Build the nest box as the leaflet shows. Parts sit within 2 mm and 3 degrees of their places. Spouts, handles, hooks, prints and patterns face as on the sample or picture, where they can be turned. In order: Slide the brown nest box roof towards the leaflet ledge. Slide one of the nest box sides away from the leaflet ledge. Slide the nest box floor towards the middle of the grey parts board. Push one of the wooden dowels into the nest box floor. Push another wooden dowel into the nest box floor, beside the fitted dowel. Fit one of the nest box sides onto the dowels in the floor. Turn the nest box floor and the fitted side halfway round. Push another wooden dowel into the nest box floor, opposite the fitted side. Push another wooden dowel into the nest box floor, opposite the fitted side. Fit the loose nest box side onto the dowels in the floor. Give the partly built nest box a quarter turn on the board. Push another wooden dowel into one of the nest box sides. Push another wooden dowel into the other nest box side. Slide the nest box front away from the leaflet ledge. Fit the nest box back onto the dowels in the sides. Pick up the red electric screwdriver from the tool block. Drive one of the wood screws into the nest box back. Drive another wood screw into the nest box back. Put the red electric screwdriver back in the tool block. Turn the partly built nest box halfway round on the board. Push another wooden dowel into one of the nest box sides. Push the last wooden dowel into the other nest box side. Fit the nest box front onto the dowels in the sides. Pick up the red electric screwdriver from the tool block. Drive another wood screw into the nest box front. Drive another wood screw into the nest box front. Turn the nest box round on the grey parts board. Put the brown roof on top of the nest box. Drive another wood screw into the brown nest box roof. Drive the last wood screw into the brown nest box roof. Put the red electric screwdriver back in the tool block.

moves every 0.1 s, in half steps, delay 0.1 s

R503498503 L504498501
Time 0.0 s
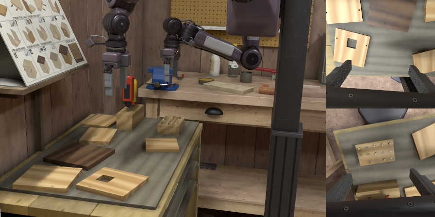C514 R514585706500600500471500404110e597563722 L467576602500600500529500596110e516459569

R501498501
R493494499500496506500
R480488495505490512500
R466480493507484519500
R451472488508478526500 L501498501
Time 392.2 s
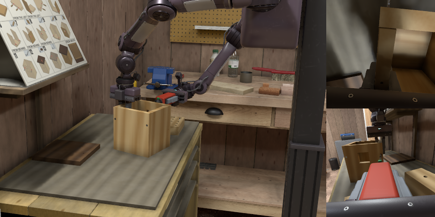C514 R505610713448501414414499552042e589543745 L470617657500600500585500447016e504505603

R497496489
R497496489
R498496490
R498496490
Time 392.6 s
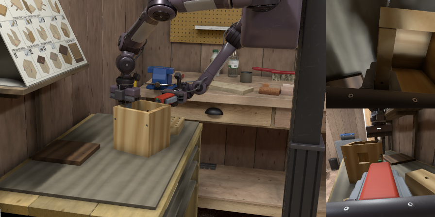C514 R504610712448501415415500552042e589543744 L470617657500600500585500447016e504505603

hold
R500498494
hold
hold
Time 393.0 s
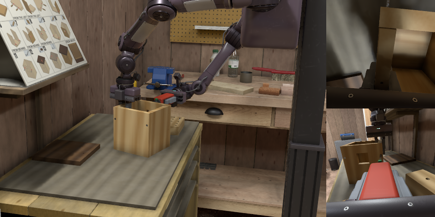C514 R503611711448501414414500552042e588543744 L470617657500600500585500447016e504505603

hold
hold
R501496496
R501496493
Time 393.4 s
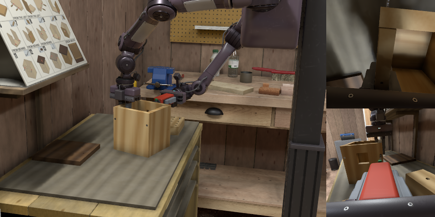C514 R503611711448501415414500552042e588543744 L470617657500600500585500447016e504505603

R498496487
R496496486 L504498498
R495496488 L507498501
R495496488 L509498505
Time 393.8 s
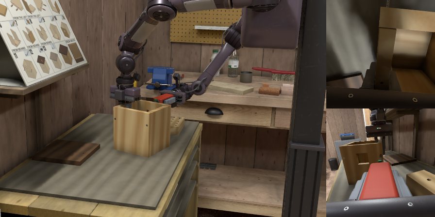C514 R502611709448501415415499552042e587543744 L470617657500600500585500447016e504505603

R493494483500500500500 L510498507
R493494481 L512498511
R492494476 L513498512
R492494474 L514498515
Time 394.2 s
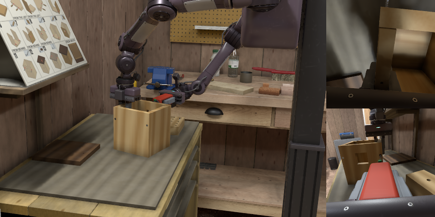C514 R502611709448502415415499552042e587543744 L470617656500600500585500448016e504505603

R490494472 L515498516
R490494472
hold
R490494472
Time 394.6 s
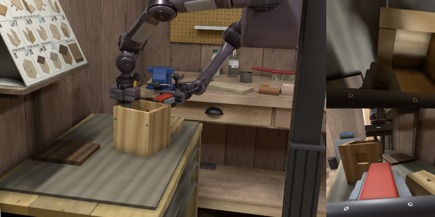C514 R502611709448502415415499552042e587543744 L470617656500600499585500448016e504505604

hold
hold
R489496474
hold
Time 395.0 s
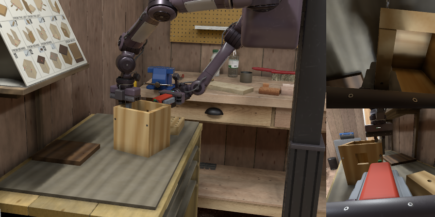C514 R501611708448502415415499552042e587543744 L470617656499600499585500448016e504505604

hold
hold
R490494475
hold
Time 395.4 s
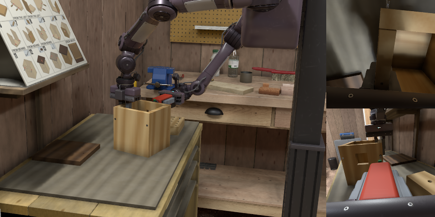C514 R501611708448502415415499552042e587543743 L470617656499600499585500448016e504505604

hold
L515498516
hold
hold
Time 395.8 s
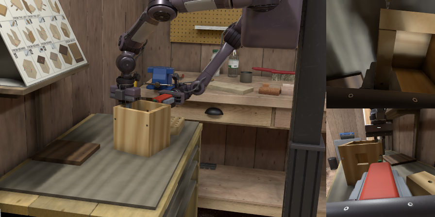C514 R501611708448502415415499552042e586543744 L470617657499600499585500448016e504505604

hold
R490496475 L517498518
R490496472
R487494470 L518498519
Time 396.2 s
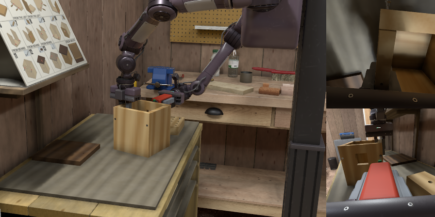C514 R501611708448502414414499552042e586543743 L470616657499600499585500448016e505505604

R485494465
R484494464 L518498522
R484496464
R485496463
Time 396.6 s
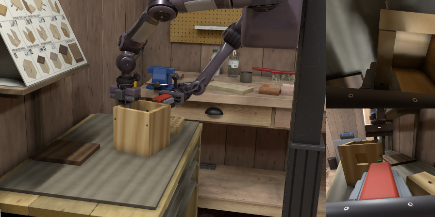C514 R500611707448502415415498552042e586543743 L470616656499600499586500449016e504505604

R485494463
hold
R484494464
hold
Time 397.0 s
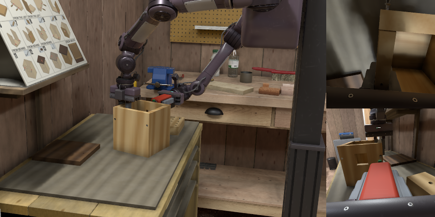C514 R500611707448502415415498552042e586543743 L469616656499600498586500449016e505506604

R485494463
hold
hold
R485494463
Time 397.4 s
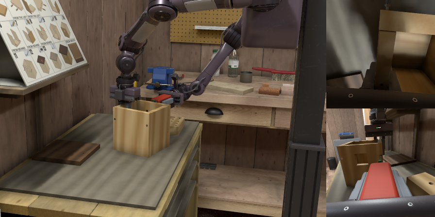C514 R500611706448502415415498552042e586543743 L469616656499600498586500449016e505506604

hold
hold
R485494463
hold
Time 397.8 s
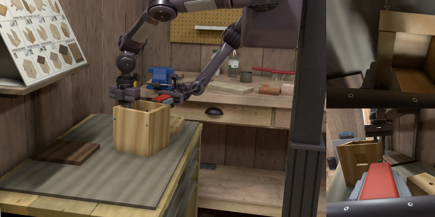C514 R500611706448502415415498552042e586543743 L469616656499600498586500449016e505506604

R485496463
hold
R485494463
R485494463498500496500
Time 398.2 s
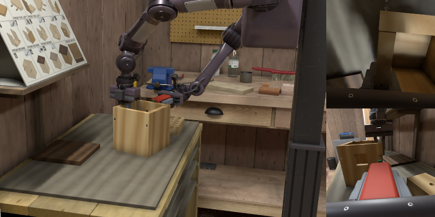C514 R499611706448501415415498552042e585543743 L469616656499600498586500449016e505506604

hold
R485496463
hold
hold
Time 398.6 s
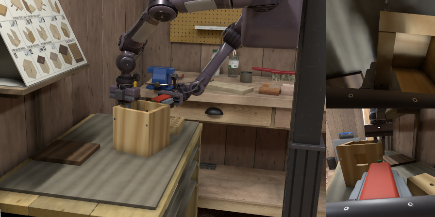C514 R499611705447502415415498552042e585543743 L469616656499600498586500449016e505506604

R485494463
hold
R485494463
hold
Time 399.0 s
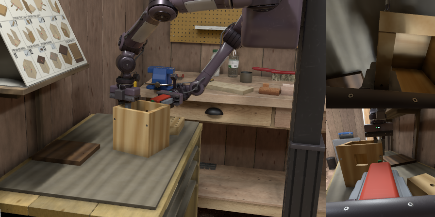C514 R499611705447502415415498553042e585543743 L469616656499600498586500449016e505506604

R485496463 L523498526
hold
hold
hold
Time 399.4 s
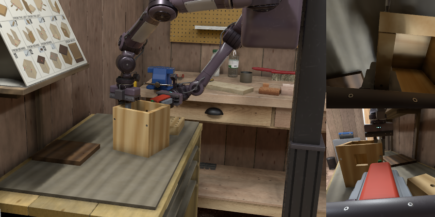C514 R499611705448502415415498552042e585543743 L469616656499600498586500449016e505506605

R487496464
R487496464 L524498527
R487494464
R487494464
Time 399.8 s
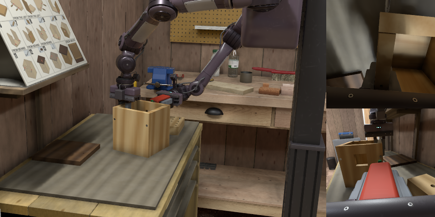C514 R498611704448502415415497552042e585543743 L469616656498600497586500449016e505506605

hold
R487496464
R487496464
R487496464 L524498527
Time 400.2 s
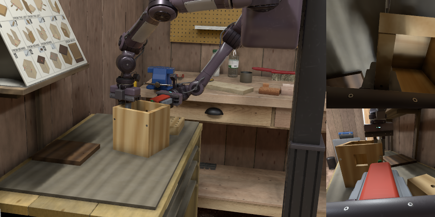C514 R498611704448502415415497552042e585543743 L469616656498600497586500449016e505506605

hold
R487496464
R487494464
R485494463 L526498528
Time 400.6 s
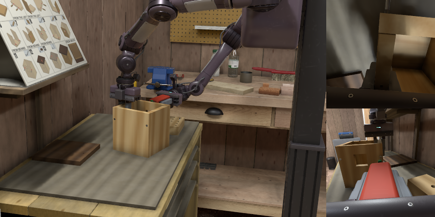C514 R498611704448502415415497552042e585543743 L469616656498600497586500449016e505506605

hold
hold
hold
R485496463
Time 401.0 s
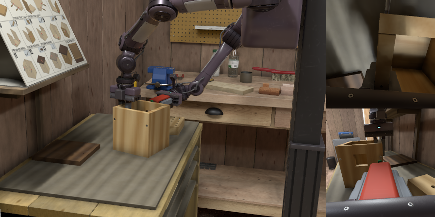C514 R498611704448502415415497552042e585543743 L469616656498600497586500449016e505506605

hold
hold
hold
hold
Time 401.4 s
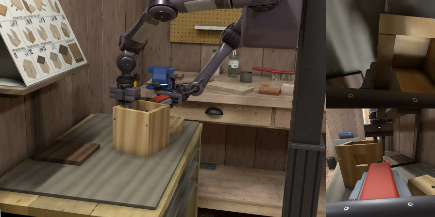C514 R498611703448502415415497552042e585543743 L469616656498600497586500449016e505506605

hold
L526498528
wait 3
R487494464
hold
hold
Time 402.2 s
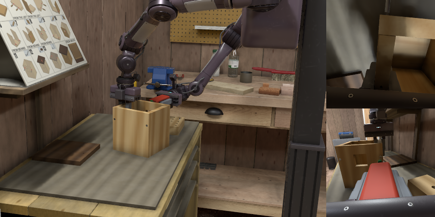C514 R498611703447502415415497552042e585543743 L469616656498600497586500449016e505506605

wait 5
R488494468 L523498526
R491494471 L519500520
R496494480 L515500511
R502494489 L510500504
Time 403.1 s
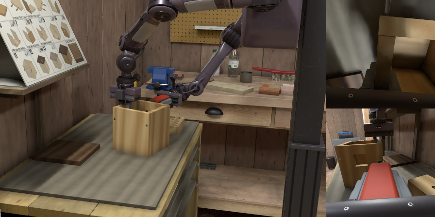C514 R498611703447502415415497553042e585543743 L469616657498600497586500449016e505506605

R507494501 L506500500
R512494514 L503500494
R517490520505500497500
R518488522512500492500
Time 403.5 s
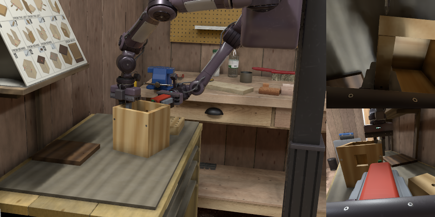C514 R500610705448503415415500552042e586542744 L470616656499600498585500448016e505505604

R512480516523500486500
R510476509533498481500
R509474508538500478500
R510472507538500475500
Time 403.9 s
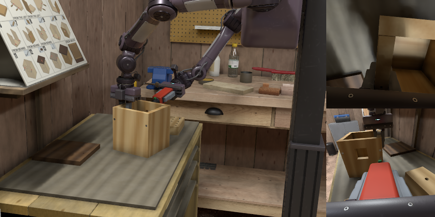C514 R502607709449525418415499552042e586526755 L470616656499600498585500448016e505505604

R510470507538500475500 L504500498504508498500
R510470507540500477500 L507500507504518498500
R510470507540498477500e516448512 L514500518504534498500e505512512
R509468508538498475500e510462507 L518500527504550498500e507512519
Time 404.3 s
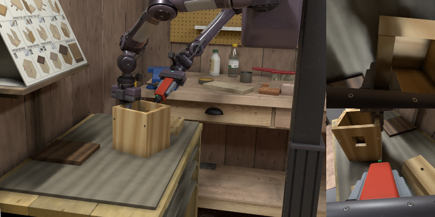C514 R504602711457558431415499553042e589505762 L470616657498600498580500440016e505505605

R508466510538500475500e496466502 L526500531504558498500e507508519
R506466511540500477500 L529500531503562497500e511508521
R508466510540500477500 L533500527503564497500e509504514
R508464510538500475500 L537500522503564497500e506498514
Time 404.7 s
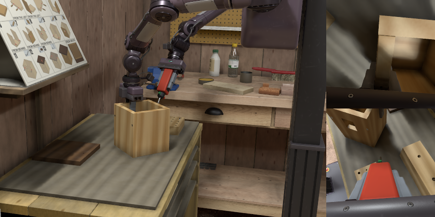C514 R507595714470582452415499552042e590497763 L475616664498600499547500411016e506506608

R508464510538500475500 L539500516503562497500e503502508
R508462510540500477500 L540498515503564497500e502500507
R509462508540500477500 L540498509503564497500
R506466508537500477500 L543500506501564496500
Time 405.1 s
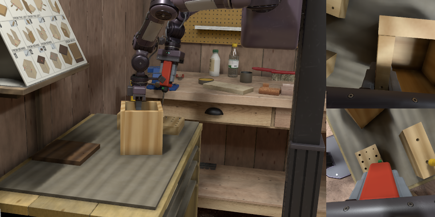C514 R509588717487597479414500552042e581490761 L483616668498600500500500400016e506505609

R503480505530502481500 L543498501501562496500e500494500
R503496503522502488500 L542498495500562497500e498496496
R504508498511500494500 L539498489500562497500e498488496
R503512497503500497500 L539498487500562497500
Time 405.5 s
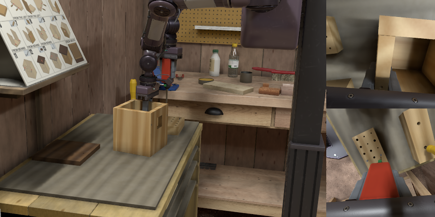C514 R510587719500600500414500552042e567484754 L492616668498600501449500414016e505501608

L536498484500560497500e497492492
L530498481500556497500e495498488
R501496496501500501500 L523498483500542497500
L515498486500526497500
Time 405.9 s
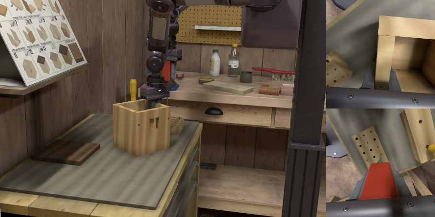C514 R510588719500600500415500552042e567485754 L498616665499600502419500441016e504498606

R501496496 L508498491500514497500
hold
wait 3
R503498497
hold
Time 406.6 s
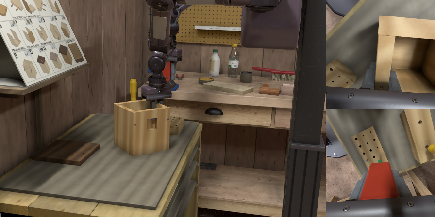C514 R510588719500600500415500552042e567485754 L499616664499600502416500446016e504498606

R501498499
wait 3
L504498498500502497529
hold
hold
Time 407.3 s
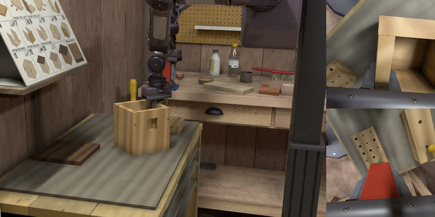C514 R510588719500600500415500552042e567485754 L499616664499600502416500446020e504498606

hold
L501500496500500500500
hold
L501492496
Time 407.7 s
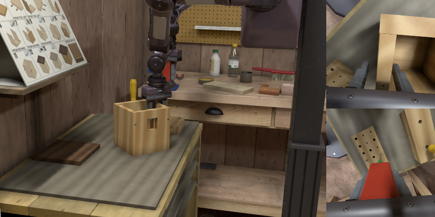C514 R510588719500600500415500552042e567485754 L499617664500600502416501446045e504498606

L501480496
R503496497 L503462497
L503444497
L501430496
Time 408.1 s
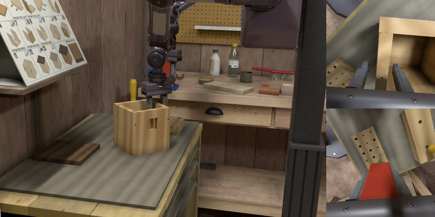C514 R510588719500600500415500552042e567485754 L499609664499600502416501446045e503492604

L500424494500498500500
L498428493500490500540
L492436488500478503540
L488446481500468506540
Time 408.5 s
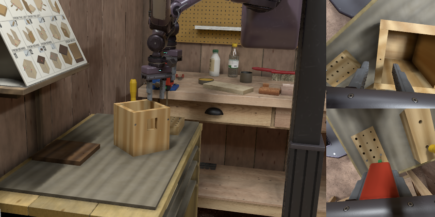C514 R510588719500600500415500552042e567485754 L498594663498600502421500439045e503483598

L482456475502458507540e497476470
L477462471505452507540
L476462470506450508540
L480466468506450508500
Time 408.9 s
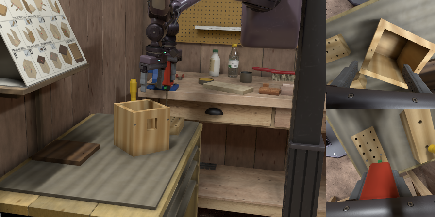C514 R510588719500600500415500552042e567485754 L494586658493600503442499418092e502479592

L480470466506450508500
L478472464507450507500
L480476463509450505500
L481480459509452505500
